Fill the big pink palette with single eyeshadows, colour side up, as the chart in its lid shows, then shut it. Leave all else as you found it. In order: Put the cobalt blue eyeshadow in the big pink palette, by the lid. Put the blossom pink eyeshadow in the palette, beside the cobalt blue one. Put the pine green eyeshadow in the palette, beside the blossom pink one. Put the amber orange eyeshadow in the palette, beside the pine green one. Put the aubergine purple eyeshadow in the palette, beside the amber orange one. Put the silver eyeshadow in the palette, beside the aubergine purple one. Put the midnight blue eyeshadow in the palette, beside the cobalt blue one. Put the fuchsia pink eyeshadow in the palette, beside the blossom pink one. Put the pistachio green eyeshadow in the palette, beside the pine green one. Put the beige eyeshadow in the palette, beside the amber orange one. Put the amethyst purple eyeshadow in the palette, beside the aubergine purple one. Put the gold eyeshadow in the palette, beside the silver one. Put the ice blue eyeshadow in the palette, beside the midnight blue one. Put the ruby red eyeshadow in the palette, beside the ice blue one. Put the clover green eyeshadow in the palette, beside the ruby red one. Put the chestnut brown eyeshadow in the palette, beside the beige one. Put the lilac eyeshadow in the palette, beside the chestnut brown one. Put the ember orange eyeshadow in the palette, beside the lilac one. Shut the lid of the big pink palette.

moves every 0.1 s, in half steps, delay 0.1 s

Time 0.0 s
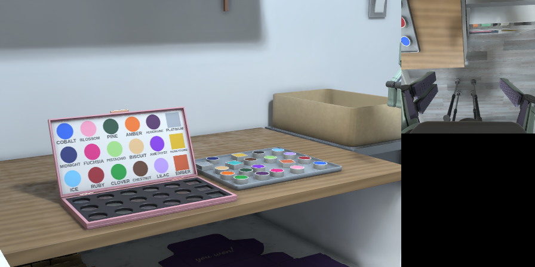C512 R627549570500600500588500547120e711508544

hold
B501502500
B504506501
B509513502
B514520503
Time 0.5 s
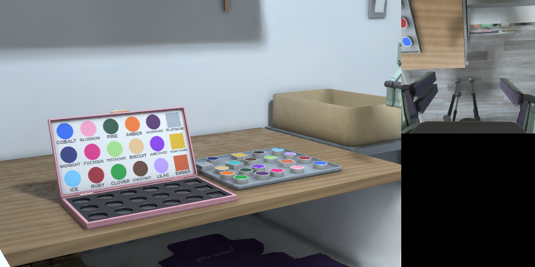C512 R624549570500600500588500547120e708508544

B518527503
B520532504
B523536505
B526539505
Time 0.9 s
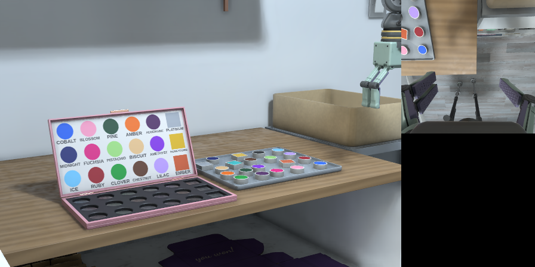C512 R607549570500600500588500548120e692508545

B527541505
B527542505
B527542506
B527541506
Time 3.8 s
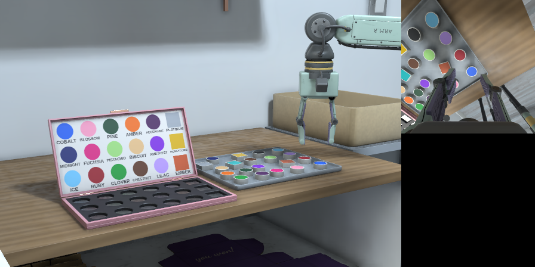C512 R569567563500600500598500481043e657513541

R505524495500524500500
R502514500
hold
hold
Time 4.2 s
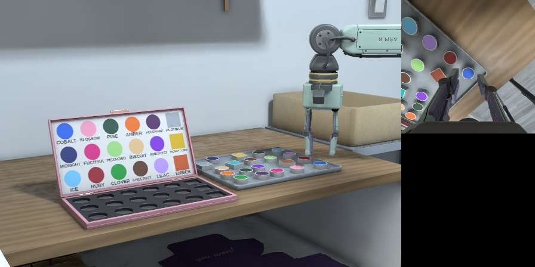C512 R571572562500600500594500467039e658514540

hold
R500512500
R500522500
R500528500
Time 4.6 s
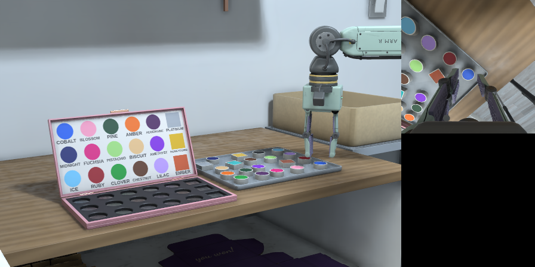C512 R571574562500600500595500467039e658515540

R500526500
R500518500
R500510500500500500488
hold
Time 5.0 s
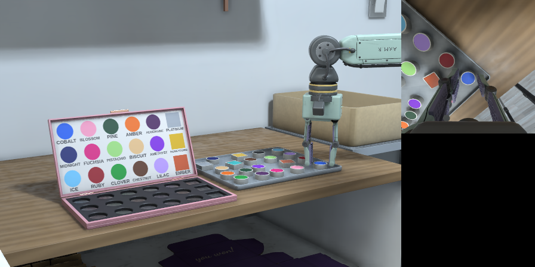C512 R571578562500600500595500467039e659516541

hold
hold
hold
hold
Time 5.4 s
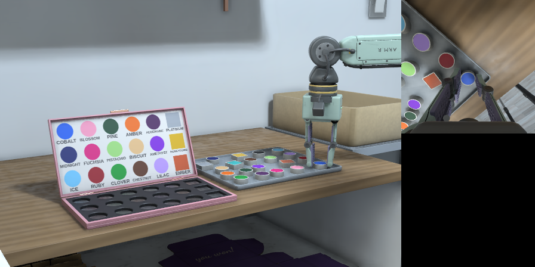C512 R571578562500600500595500467030e659516541

hold
R500482500
R494466499500498500500
R472458488500492500500
R446460474500486500500
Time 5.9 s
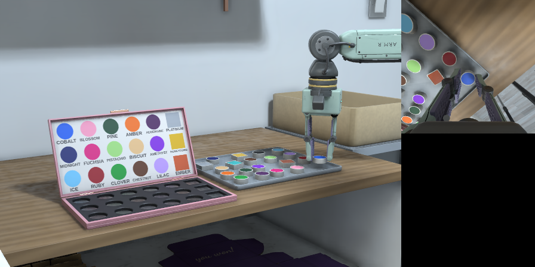C512 R568572561500600500595501470030e657514541

R421472461500482498500
R410486455500482500500e420496548
R402496452498482500500e409514556
R402500454498484502500e406514548
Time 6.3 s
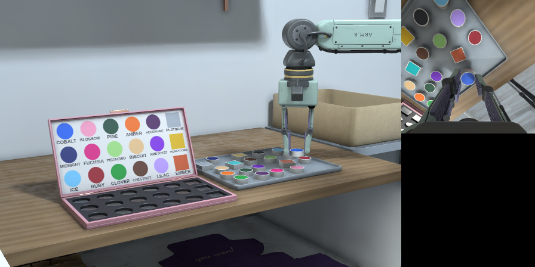C512 R550568552500600500598500482030e640512551

R402500454500484502500e400500537
R402500452500482502500
R401500450500482500500
R402500452500482500500
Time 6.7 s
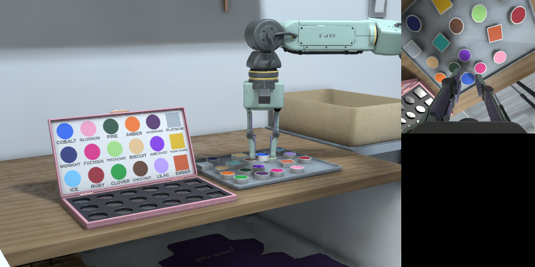C512 R530568543501600500600499494030e619512558

R402500452500482502500
R402500452500482502500
R402500454500482502500
R402500452500482502500
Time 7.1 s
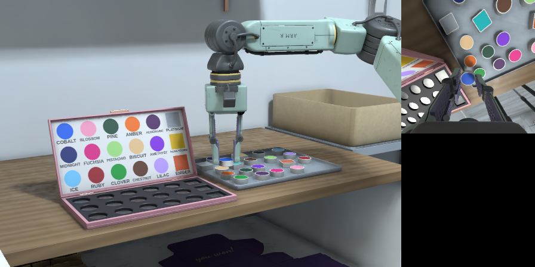C512 R509568533501600500600499508030e595511558

R402500454500482502500
R402500452500482502500
R402500452500482502500
R404500454500482502500
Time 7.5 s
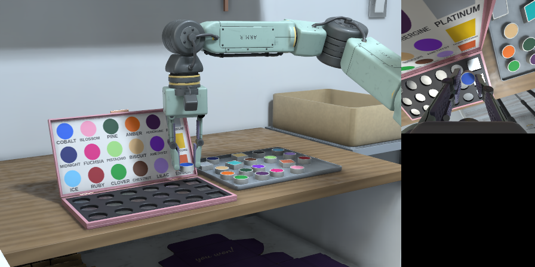C512 R489568522501600500598499521030e573512553

R404500454500484502500
R402500454500484502500
R402500454500482502500
R402500454500482502500
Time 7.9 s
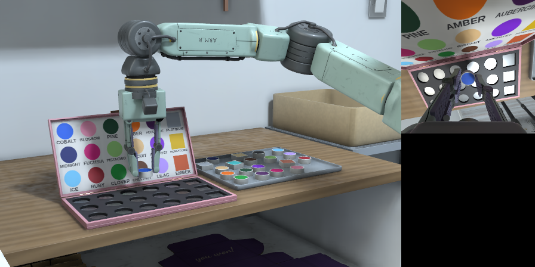C512 R468568513501600500595499533030e553515543

R400502452500482502500
R404506456500482502500
R417514462500482502500
R437524471500484502500
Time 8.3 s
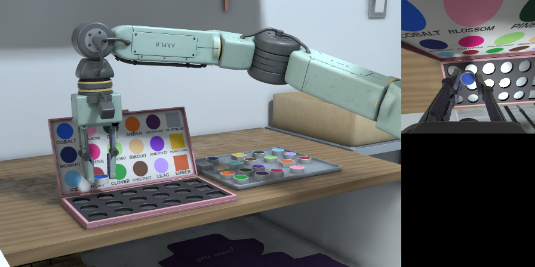C512 R449570503501600499590499545030e535519527

R464526487500490502500
R486520498
R498510502
R502504502500500502500
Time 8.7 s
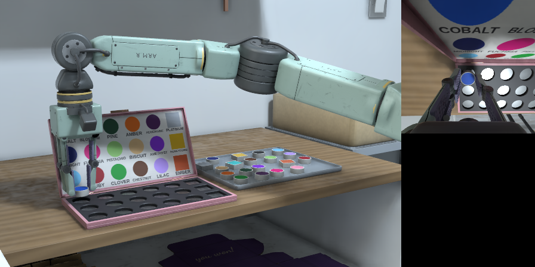C512 R444574501500600500587500548030e531522524

hold
R500500500
hold
R500508500
R502516500
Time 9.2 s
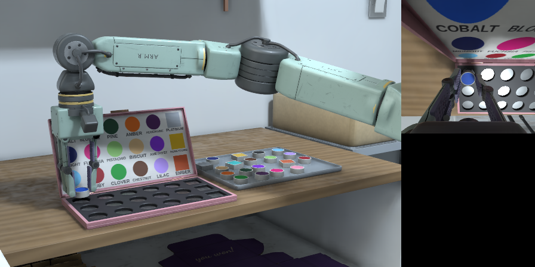C512 R444574501500600500587500549030e531522524

R500520500
R500516500
R500508500
hold
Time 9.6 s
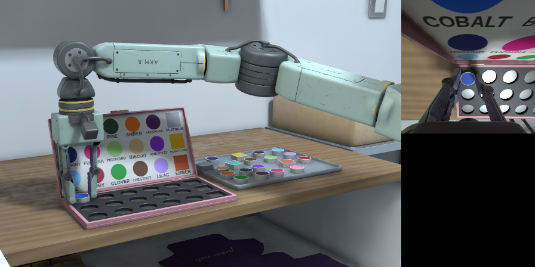C512 R444578501500600500587500549030e531523525

hold
hold
R500500500500500500510
R500500500500500500505
hold
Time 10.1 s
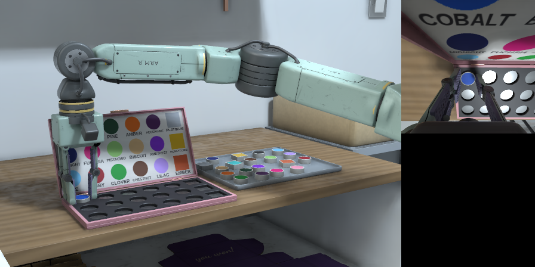C512 R444578501500600500587500549035e531523525

hold
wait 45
R502484500
R507466503
R531456516
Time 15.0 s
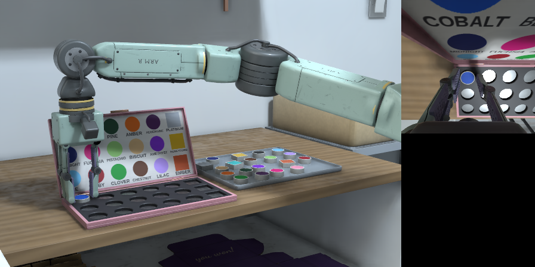C512 R445573501500600500587500549035e532522525

R559462528500500500504
R585474540
R596488544
R602498549e592480573
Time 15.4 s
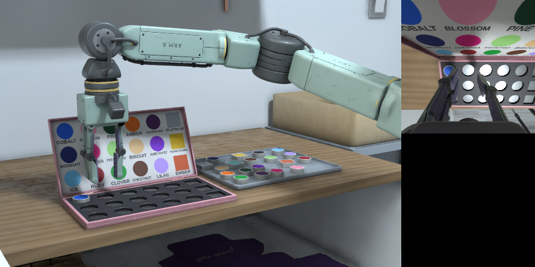C512 R460569508499600500587501549039e546517538

R605500551
R604500549
R604500549
R606500549
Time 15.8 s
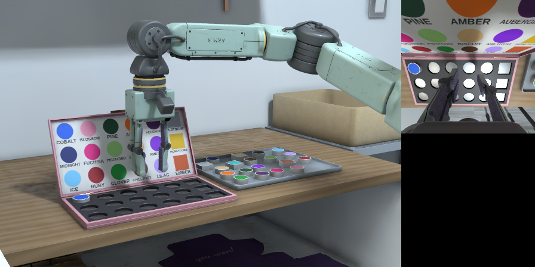C512 R482569519499600500587501549039e567514551

R604500549
R605500551
R604500549
R602502547
